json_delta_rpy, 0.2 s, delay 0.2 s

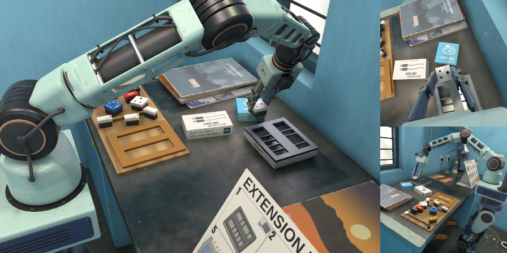R 637 203 106, 0 46 -89, 100 -1 0, 43. Base. Camera 63 -614 705, 32 75 -58, 92 -40 0

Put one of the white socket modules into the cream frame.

{"arm": {"position": {"x": 18.7, "y": -20.4, "z": -11.3}, "grip": 0.23}}
